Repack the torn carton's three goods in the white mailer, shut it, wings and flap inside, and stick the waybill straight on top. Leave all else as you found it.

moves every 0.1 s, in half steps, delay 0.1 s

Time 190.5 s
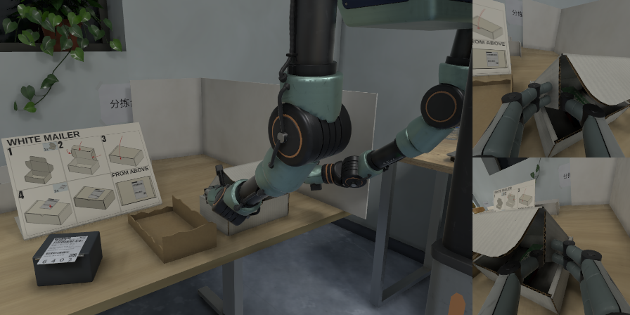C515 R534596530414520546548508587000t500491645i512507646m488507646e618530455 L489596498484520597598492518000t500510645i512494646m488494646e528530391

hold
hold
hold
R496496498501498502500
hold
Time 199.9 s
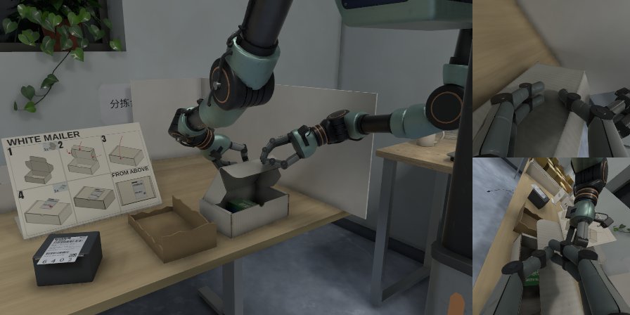C515 R522574504409538486462431561000t500496645i512504647m488505646e619530449 L503581521561559553577440479021t500520646i512482646m488481647e504514427

hold
R501504502500496500500 L502498496500496500500
R504512502500492500500 L504498495500494500500
R505522504500490500500 L503498493500492500500
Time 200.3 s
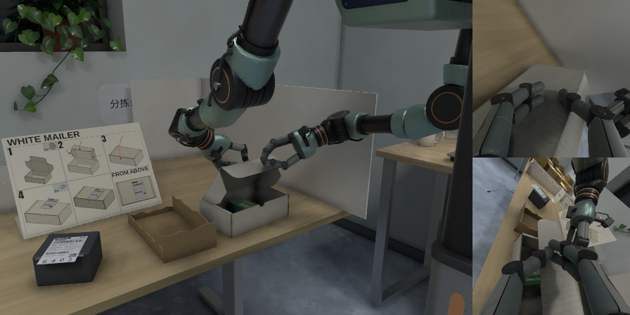C515 R522575505409538485461431561000t500496645i512504647m488505646e619530451 L503581521560559554578440480021t500520646i512482646m488481646e505516425

R508530505503492501500 L505498492502492499500
R504530502509492504500 L506500491503494501500
R503532498517490504500 L506502491504498502500
R503532498524488504500 L506504491505500504500
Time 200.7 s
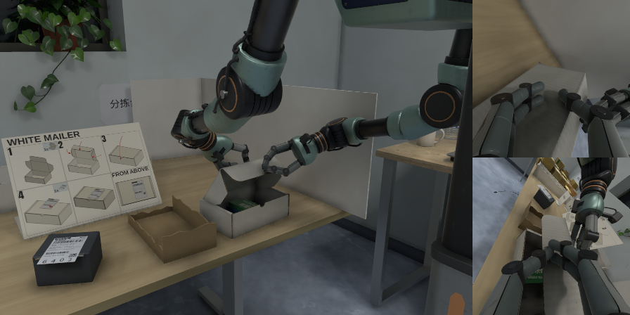C515 R523581506409538480458428555000t500496645i512504647m488505646e618530456 L503582520557559558579441483022t500520646i512482646m488481646e508519421

R503536498527488504500 L508506490505502504500m500501500
R502536499528488506500 L508506490506502506500
R500538500528488506500 L510506489507502507500
R499536503527490504500 L511508488507504507500m500501501
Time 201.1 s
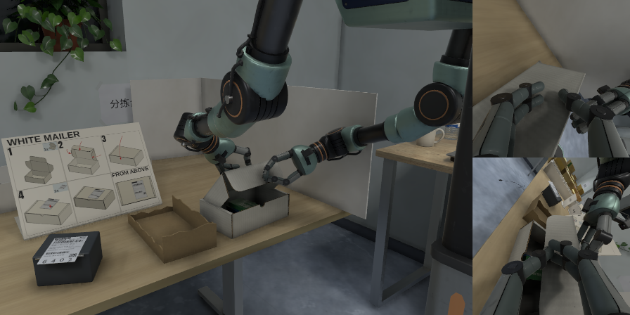C515 R523589505410538479457418537000t500496645i512504647m488506646e616529460 L505583518555559559581445480021t500520646i512482646m488481646e511521419

R498534504524492504500 L511508488507504507500
R496530505519492504500 L510508486507504507500
R496528505514494503500 L512508485507502507500m500502500
R498524504508496502500t500502499 L512510485507502507500
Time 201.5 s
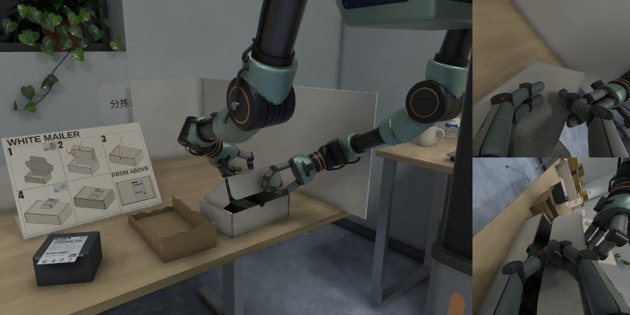C515 R522597506410538480458411519000t500496645i512504647m488505646e612528465 L507585516553558562583451474022t500520646i512482646m488480648e513523415

R502520499 L514510484507504507500m500503499
R502518496503500501500 L515510483507504507500
R502516496 L515512483507504507500m500503498
R502510496i500498499 L514512484507504507500
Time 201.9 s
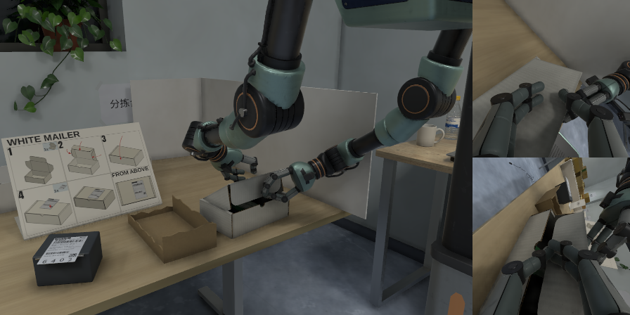C515 R523601506410538480459410517000t500496644i512504647m488505645e610527468 L509587513551558564585458469022t500520646i512482646m488481647e517525412

R502504496 L512514485507504507500m500503498
R504500495 L512514485506502506500
R506496494 L511514484505502504500m500504499
R510492489 L511514484505504504500m500505499
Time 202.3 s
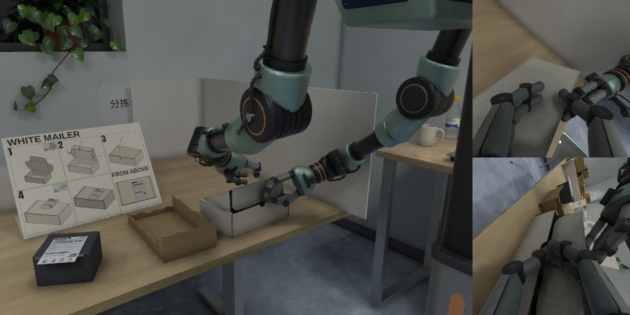C515 R524603505410538480458411517000t500495645i512504646m488504645e611527468 L511589512550557566587463466022t500520646i512482646m488480647e519526409

R514490481 L510516486504504507500
R520488475 L507518489504502507500m500505499
R526486470 L506518491507502507500m500504499
R530482465 L509522487508504509500
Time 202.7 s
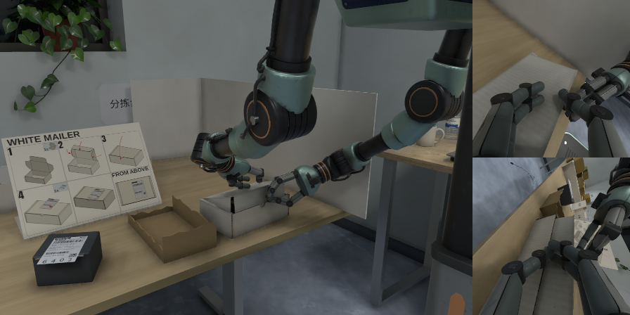C515 R528601500410538480458411517000t500496644i512504646m488505646e616529460 L512593510548556568588470462020t500520646i512482646m488483646e520526407

R532478461 L510528486509506511500m500502500
R530476465 L509530487510506512500
R526480470 L505528490511504514500
R516488480 L505522492508502509500m500500501
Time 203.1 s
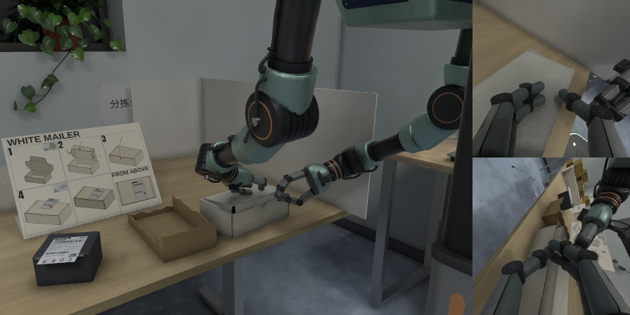C515 R534597493410539480458411517000t500496644i512504646m488505646e624530450 L514599507546554570588481457020t500520646i512482646m488484646e521527406

R505494492 L502516496503502505500
L500508500m500499501
L500504500501500502500m500498500
Lm500497500
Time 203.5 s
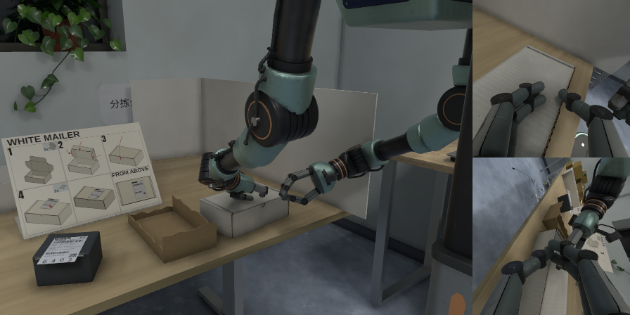C515 R534596492410538480458411517000t500496644i512504646m488505646e625530449 L514601507546554570588484455019t500520646i512482646m488485646e520527407

L502500499m500495501
Lm500495501
Lm500495502
Lm500494502
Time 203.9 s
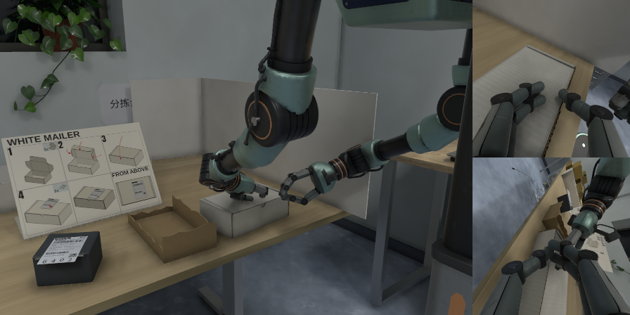C515 R534596492410538480458411517000t500496644i512504646m488505646e625530449 L514601507545554571588484455020t500520646i512482646m488484646e520527407

hold
R506490498498504497500i500499499m500501500 L496488498m500493502
R513470499492512491500t500497501i500503500m500503501 L491466494
R524446497487522482500t500492501i500508500m500507501 L486450485501502502500m500498500
R533426496483530480500t500482501i500517501m500516501 L482452471503506508500m500502499
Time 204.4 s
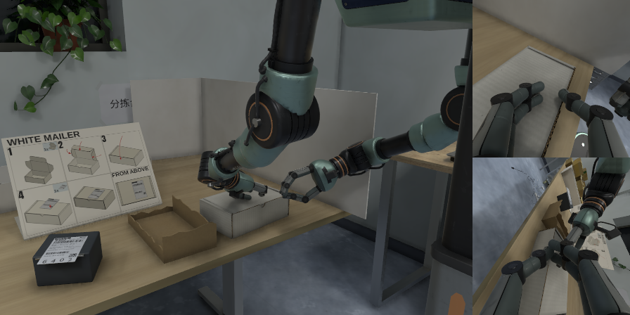C515 R536592493411542483455413523000t500495645i512505646m488506646e629530442 L513597506545554571588484456023t500520646i512482646m488478648e522528403

R538412497480536480500t500493500i500507500m500505500 L473464461508512516500m500503499
R543404501475540480500t500489500i500511500m500510500 L463484445513518527500
R546400509472540482500t500497500i500504500m500503500 L455498436515522535500
R550400518471540485500t500488500i500512500m500512500 L454506432516526540500
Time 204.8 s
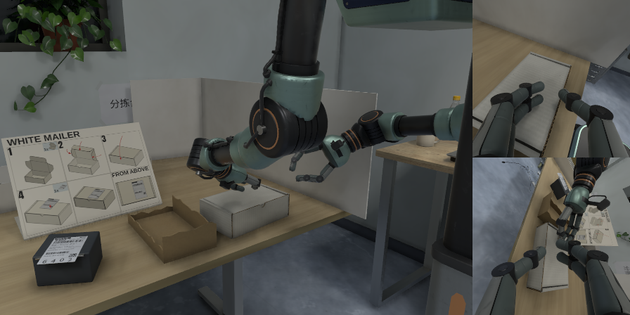C515 R545574493416554499452426548018t500482645i512517646m488517646e639526428 L506592497544557570584501446022t500520646i512482646m488480647e520530393

R551402524472538489500t500495500i500505500m500505500 L458504437516526540500
R552404533471536495500t500488500i500512500m500512500 L462504436517526539500
R551406539469536500500t500484500i500517500m500517500 L465506437516526537500
R547408544469536508500t500477500i500524500m500524500 L468506438518526536500
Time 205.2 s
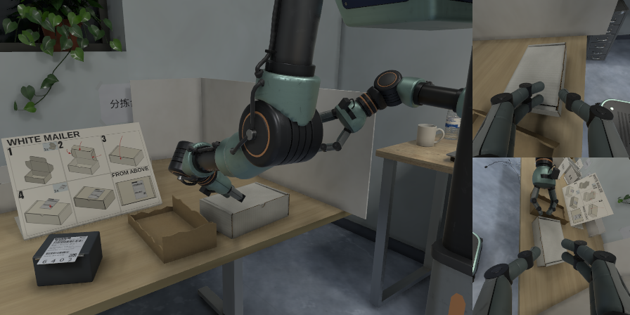C515 R556554499421560509464442573038t500472646i512526647m488527647e655522434 L497593483541560569568530434022t500520646i512482646m488481647e516530382

R540414548471538514500t500476500i500525500m500525500 L467504440518526536500
R532418551472538520500 L466504439520526535500
R522428550476538525500 L465504442521528534500
R513436551478538528500 L464504443522528535500
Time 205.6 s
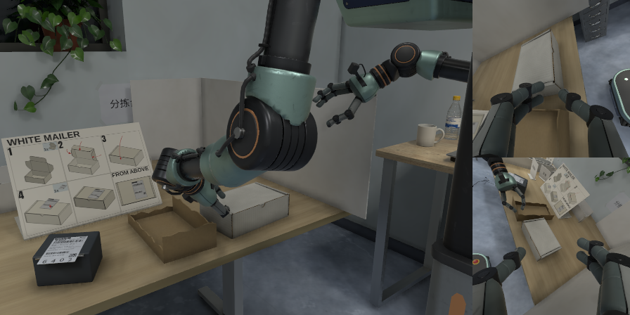C515 R564536510418554519492457590088t500447646i512552647m488552647e679508457 L489594471538560570544555429022t500520646i512482646m488481647e511528371

R507444548482536531500 L464502447521528534500
R505448544486538535500 L463500450524528534500
R505454542489536535500 L466500453526526533500
R506456536490536537500 L469502455526524531500
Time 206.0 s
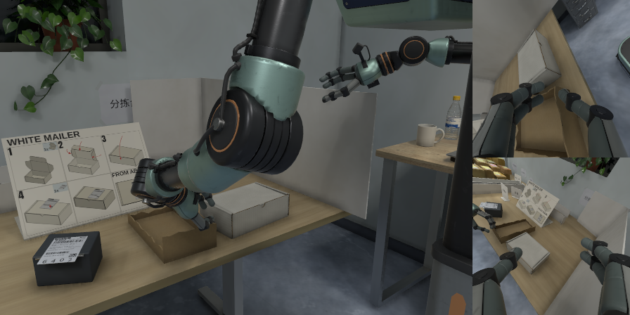C515 R565525521415538535525470592092t500445646i512554647m488554647e686499464 L481595461538558572514574434022t500520646i512482646m488481647e505525364

R507458533491532534500 L473500461525524529500
R504466526494526528500 L477498472519518523500
R504478517497518518500 L487498482512512516500
R503488508499510510500 L495498492507506507500
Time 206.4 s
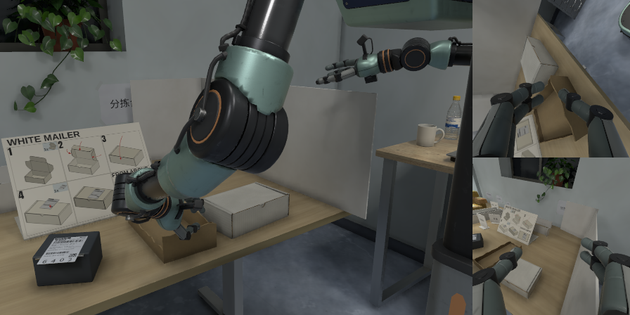C515 R566516528417522551548482586092t500445646i512554647m488554647e684502459 L475595454539553575490584446022t500520646i512482646m488481647e501523362

hold
hold
hold
B503503504
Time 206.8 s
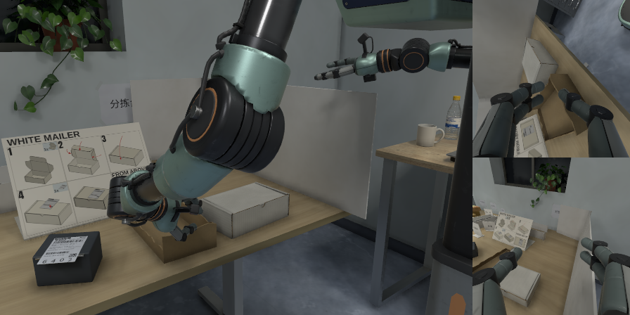C515 R566516528418520553551484585092t500445646i512554647m488554647e684503458 L475595453539552576488585448022t500520646i512482646m488481647e501523362

B510511514
B520522527
L492504498500500500500 B529532540
B535539549
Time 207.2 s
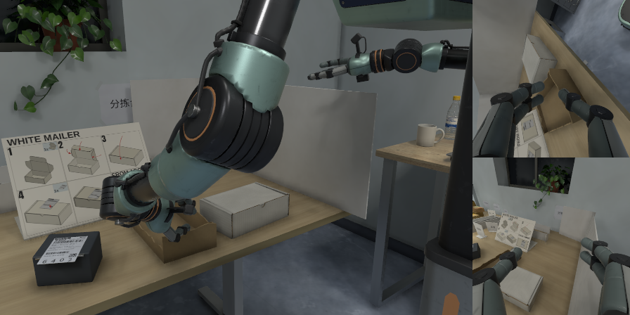C515 R554515528415519548546484587092t500445646i512554647m488554647e669503467 L466594448535552578490585448022t500520646i512482646m488481647e493523357

B539545555
B541548559
B541548559
B539546558
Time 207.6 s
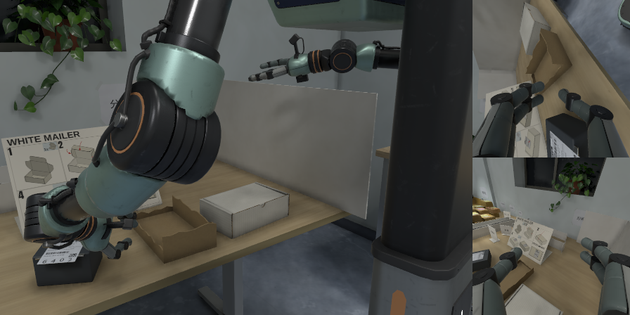C515 R506516524408520534531484594092t500445646i512554647m488554647e631503482 L433595431522552582499585447022t500520646i512482646m488481647e476523345

B534540551
B529533543
B521523530
B513514518
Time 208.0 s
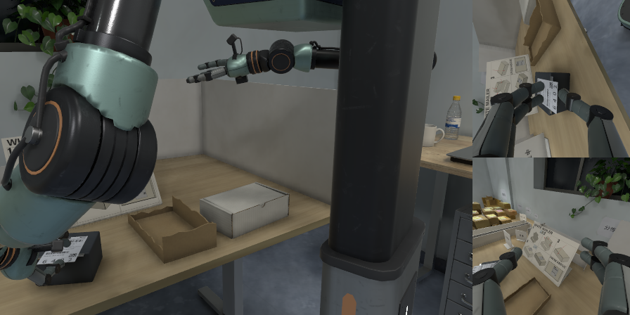C515 R465516512404521520517483597092t500445646i512554647m488554647e602503489 L408596409509552585507585447022t500520646i512482646m488481647e466523333

hold
hold
hold
hold
